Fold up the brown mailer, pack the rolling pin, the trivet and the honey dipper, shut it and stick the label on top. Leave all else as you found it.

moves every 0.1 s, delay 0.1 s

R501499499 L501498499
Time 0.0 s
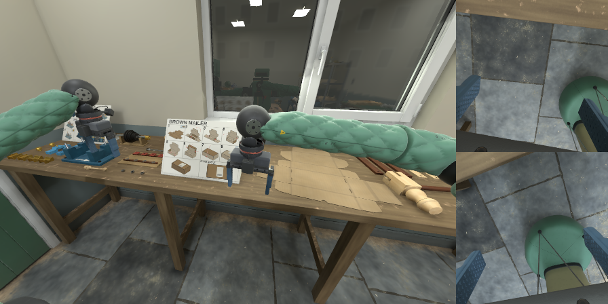C527 R518581348500600500595500470110e640542321 L383567381500600500595500470110e317566288 E518526

R501497498 L501496499
R500493498e497497502 L500493498e501493501
R500488499e497491502 L500488498e501487501
R500483499e497486502 L501482498e501481501
R501479498e498484502 L501478498e501478503
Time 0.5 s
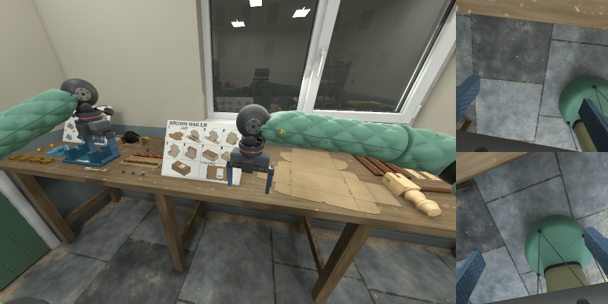C527 R518581348500600500595500470110e640542321 L383567381500600500595500470110e317567288 E518526

R501474498e497481502 L501474499e501476504
R501477499e497483502 L501476499e501477503
R500479499e497484503 L501479499e501478503
R500479499e497483503 L501479499e501478502
R501478499e498481502 L501477498e500476502
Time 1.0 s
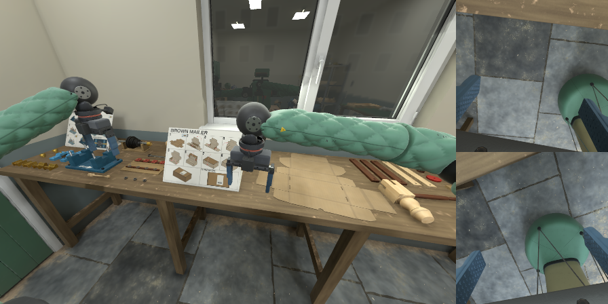C527 R518579348500600500595500470110e640542321 L383565381500600500595500470110e318567289 E518526

R501480498e498483502 L501479498e500477501
R501479498e497482502 L501478498e500476502
R501481499e497485502 L501480499e501479502
R501481499e497485503 L500481499e501481503
R500479499e497483503 L500478499e501478502
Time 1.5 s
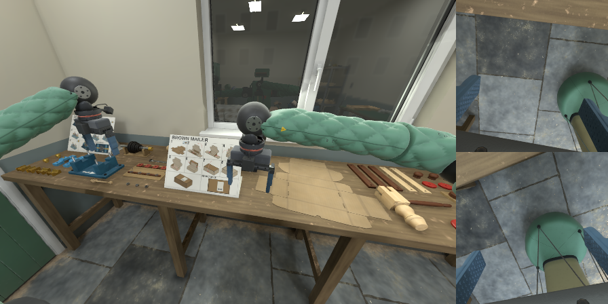C527 R518579348500600500595500470110e640542321 L383565381500600500595500470110e318566289 E518526

R500478498e497481503 L501477498e500475501
R501475498e497479502 L501475498e500473502
R501477498e497482502 L501477498e501476503
R501480499e497484503 L501479498e501479503
R500480499e497483503 L501479499e501477502
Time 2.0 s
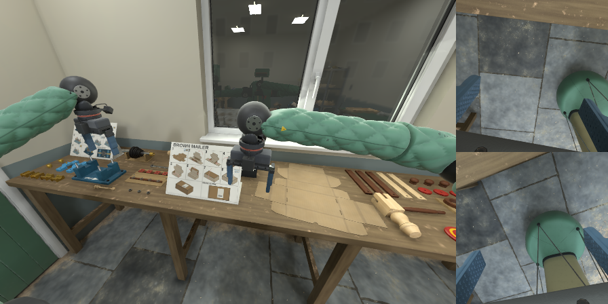C527 R518579348500600500595500470110e640542321 L383565381500600500595500470110e318566289 E518526

R500478499e497481503 L501477499e500475502
R501476498e497480502 L501476498e500474502
R501480498e497484502 L501479498e500478502
R501483498e497487503 L501483498e501481503
R501482499e497486503 L501482499e501480502
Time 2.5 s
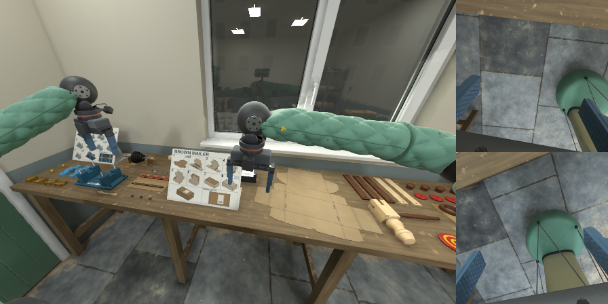C527 R518579348500600500595500470110e640541321 L383565381500600500595500470110e318566288 E518526

R501482499e497483503 L501481499e500477501
R501486498e497487503 L501485498e499480500
R500492498e497494503 L500491498e499487500
Le501495503
R501497499
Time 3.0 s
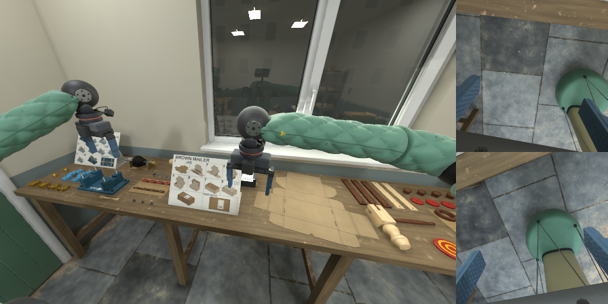C527 R518582348500600500595500470110e640542321 L383567381500600500595500470110e317567288 E518526

hold
R501498498
hold
B501499500
B505493499
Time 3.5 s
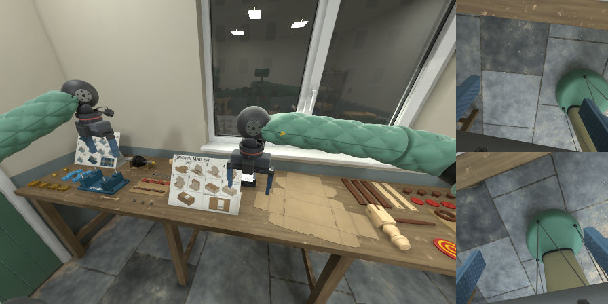C527 R518581347500600500595500470110e641542321 L383568381500600500595500470110e318567288 E518526

L502498498 B512485498
B519478497
B526470495
B530464495
B532461495
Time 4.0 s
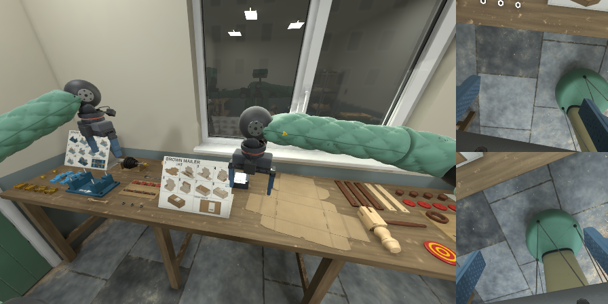C527 R520582348500600500595500470110e640543320 L384568382500600500595500470110e317566288 E518526

B534459493
B533460493
B531463494
B528466495
B522474496
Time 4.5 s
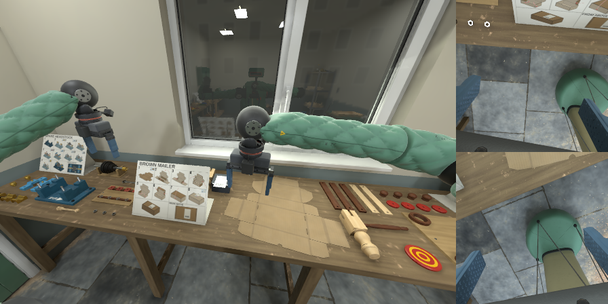C527 R518581347500600500595500470110e637542320 L382567381500600500595500470110e315568286 E518526

B516482497
B508490498
hold
hold
hold
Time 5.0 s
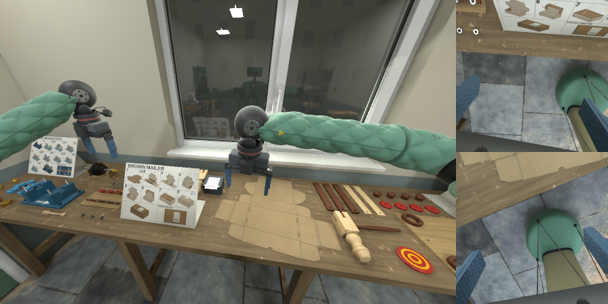C527 R517581347500600500595500470110e639542321 L381568380500600500595500470110e317569286 E518526

hold
hold
hold
hold
hold
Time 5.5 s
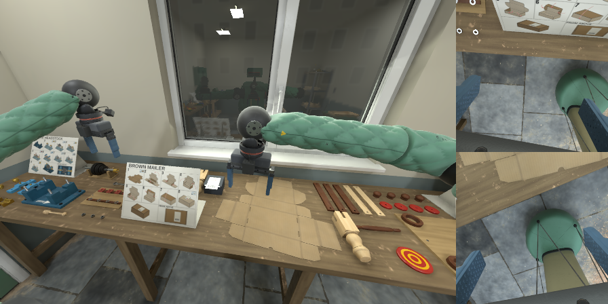C527 R518582348500600500595500470110e640542321 L383567381500600500595500470110e317567288 E518526

hold
hold
E490509
E468530
E443553
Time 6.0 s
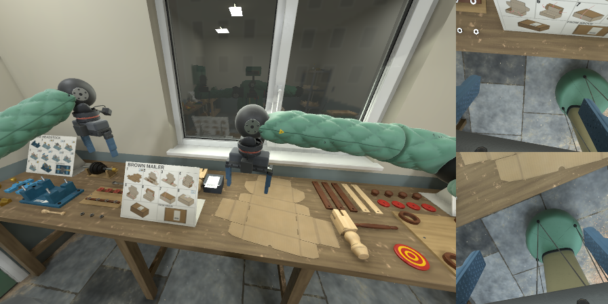C528 R516581348500600500596500472110e639542324 L380567378500600500596500472110e317567284 E517528

E432564
E442554
hold
hold
hold
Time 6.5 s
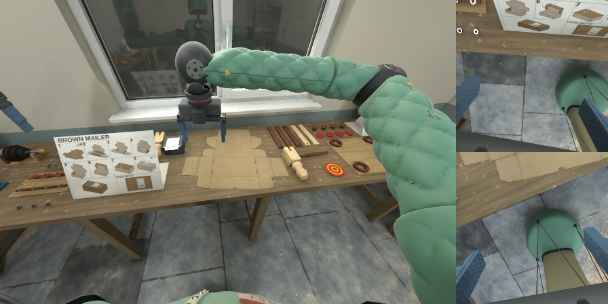C543 R482576349500600500600500499110e607536360 L343562341500600500600500499110e308562233 E501542

hold
hold
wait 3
R501499498499501501500
R500500496498502502500
R498501494496504503500e498505501
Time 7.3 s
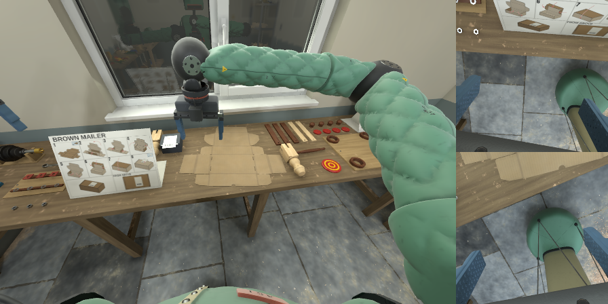C543 R481575349499600499600501499110e606536361 L342562340500600500600500500110e308561231 E500543

R496502492494506504500e500502500
R495501490492507505500e501504500
R494501489490509506500e503507500
R492500487488511507500e503509500
R491500485485513508500e505510499
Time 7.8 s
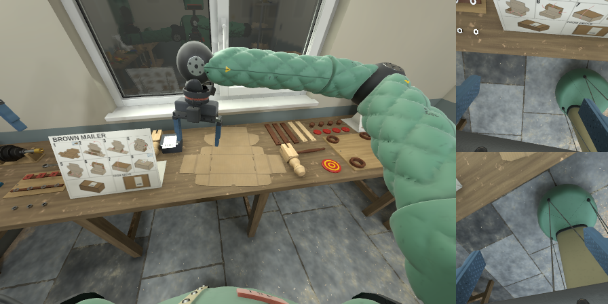C543 R478577345489598485599508485110e608538361 L342562340500600500600500500110e308561231 E500543

R489498485483514508500e505510499
R488495486481517508500e506509498
R486492486479519508500e507511498
R485488488477521508500e507514498
R483484490474523507500e509514498
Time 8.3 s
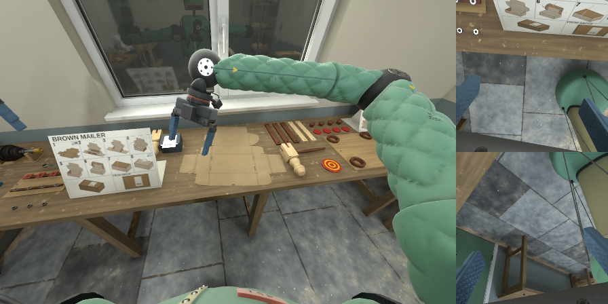C543 R470575337467585459587510452110e613541359 L342561340500600500600500500110e308561231 E500543

R483481494471525507500e511513496
R483478500469526506500e511514496
R483475507467527505500e512516496
R484472514465529505500e513514495 Le500493503
R486474523462530504500e514517494 Le500498504
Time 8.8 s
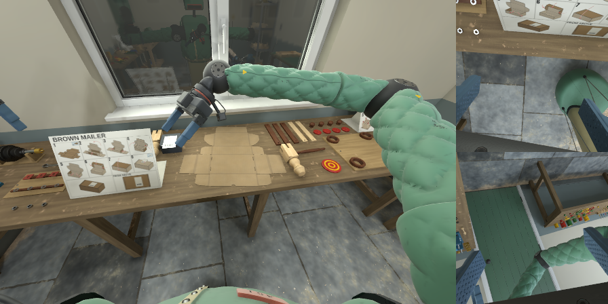C543 R460564338435551444554478418110e620547357 L342562340500600500600500500110e308561231 E500543

R489473532460530503500e513517494
R493475542457530503500e513517493 Le500494503
R497480550455530503500e513518493
R503487559453531503500e514517492
R509493566451531503500
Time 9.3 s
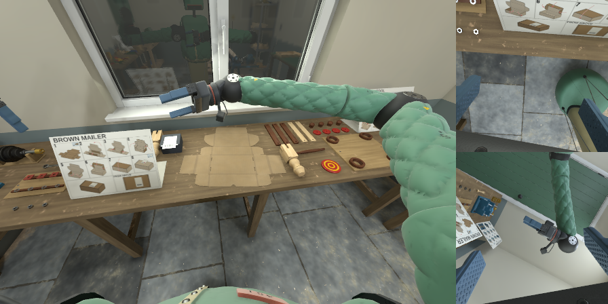C543 R455553360406509466513419443110e629554352 L341562340500600500600500500110e308562231 E500543

R516502570451531503500
R523512572451530503500
R531523572451530504500
R537534569451531505500
R544544565451531505500
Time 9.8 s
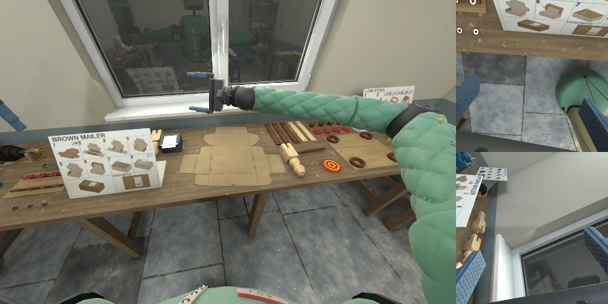C543 R466558399403498523508405529110e639559346 L341561340500600500600500500110e308562231 E500543

R550552558452531505500
R555559549453532505500
R560565539454533505500
R562568528456532505500e511510490
R562569516458532504500e509509491
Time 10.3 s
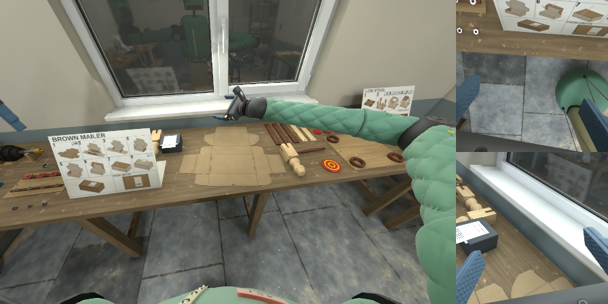C543 R494590427428531563550460577110e647566339 L341561340500600500600500500110e308562231 E500543

R561567506460532503500e508507492
R555560497464529501500e505504495
R545545493469525497500e498498502
R535533490472521494500e492493508
R527523488475518494500e489490511
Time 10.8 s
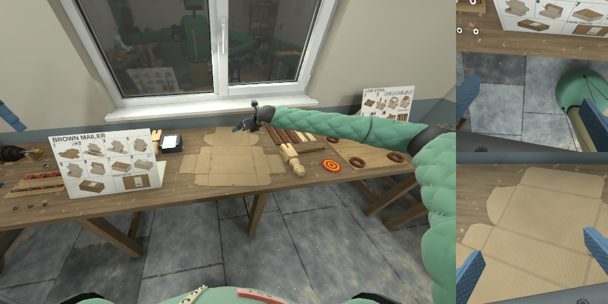C543 R523622428462573558587506549110e653569334 L341562340500600500600500500110e307562231 E500543

R525519485477516493500e490491510
R524514482478514493500e489493510
R521509481480512493500e489492510
R519507480481511493500e489493510
R516504481484509494500e491495508
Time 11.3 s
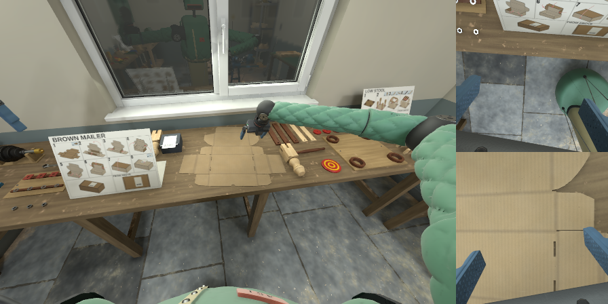C543 R535631420485594530598509519110e651564337 L341562340500600500600500500110e307562231 E500543

R514501483486508495500e491494508
R512499484487507495500
R509499485489505496500
R508497487490504496500
R507497490492503497500
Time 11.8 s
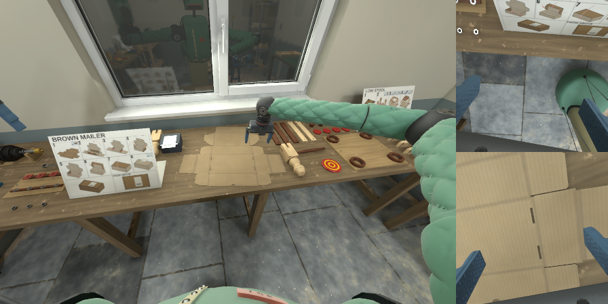C543 R542632411497600507600503504110e649560338 L341561340500600500600500500110e308562231 E500543

R505497492495502498500
R504498495497502499500
R502499497
hold
hold
hold
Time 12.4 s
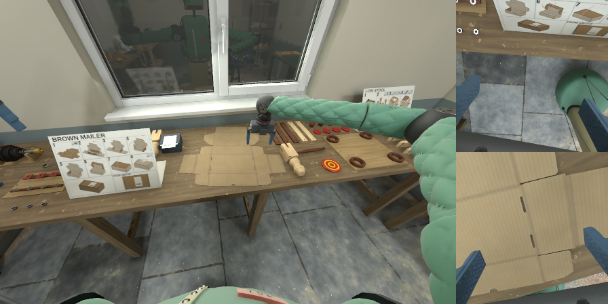C543 R543631409500600500600500501110e648559339 L341561340500600500600500500110e308562231 E500543

hold
R502498499
R502497498
R502497498
hold
hold
R501499499
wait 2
L502499499
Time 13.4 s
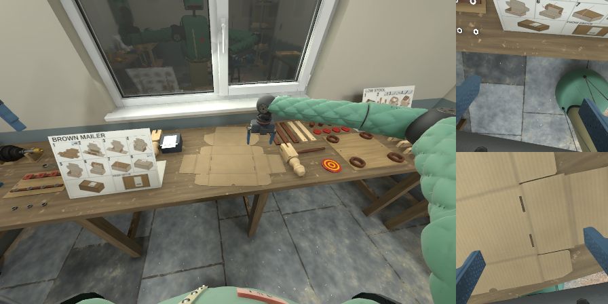C543 R544631409500600500600500501110e649559338 L341561340500600500600500500110e307562231 E500543

L502500499
L502500499
L502500499500499499500
L503501499
L503502499
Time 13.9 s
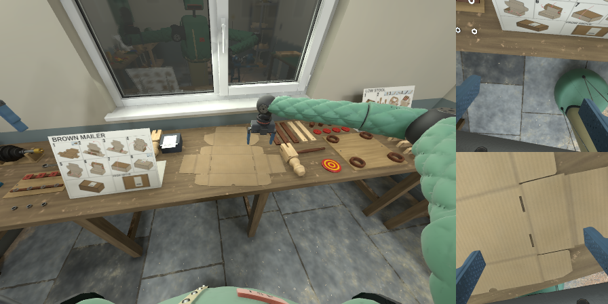C543 R544631408500600500600500501110e649559338 L341562340501600500600499501110e307562231 E500543

L503502499501500499500
L503502499501499499500
L503503499501499499500
L504503500500499499500e500500505
L505504500500499498500
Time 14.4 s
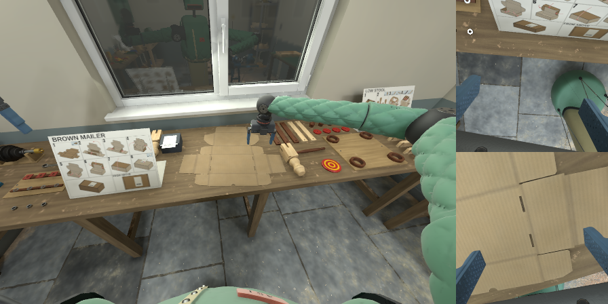C543 R544631409500600500600500501110e649559338 L342565340503600501600497502110e308564230 E500543

L505504500501499498500
L505505500501499498500
L506504500e500502505
L506505500500499498500e500503505
L507506501500499498500e500502505
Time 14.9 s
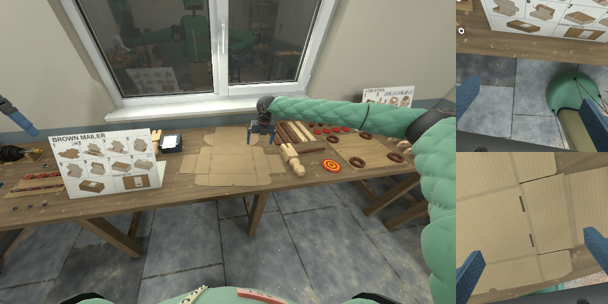C543 R544631409500600500600500501110e649559339 L345568341506600502600494504110e308567231 E500543

L507507501501499498500e500501503
L508507502501499497500e500502503
L509507502501499497500e501502506
L509506502501499497500e501502507
L510508502501498497500e501504506
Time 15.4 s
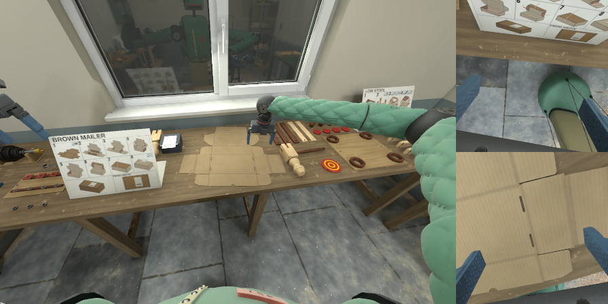C543 R544631408500600500600500501110e649560338 L348573343511599503599489506110e309573232 E500543

L511508503500498497500e500503506
L512507504500499497500e500501507
L513508504501500497500e501503508
L514508504501500497500e501504508
L515507504501499497500e501503509
